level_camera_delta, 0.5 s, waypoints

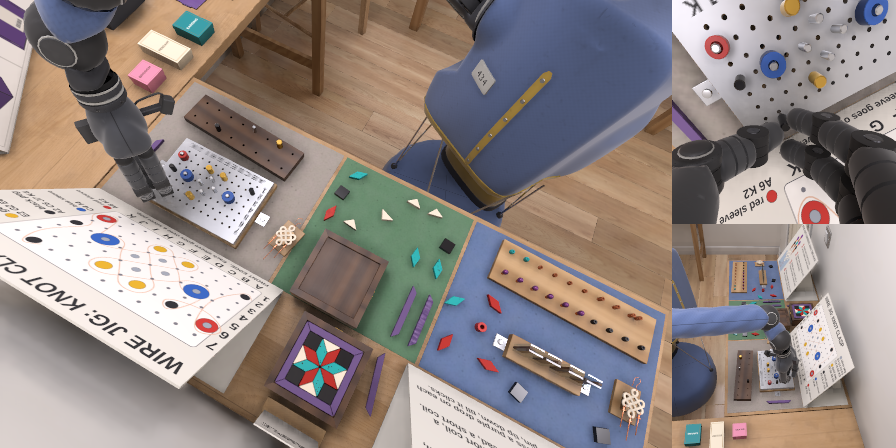R -298 570 274, -2 97 -25, 53 -20 -83, 0, tips 0 -12 177, 15 12 179, -15 8 177. Base. Camera 634, 6 94 34, 100 -6 0

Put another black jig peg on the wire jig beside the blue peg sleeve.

R499506500499500501500t500504498i500494498m500500500
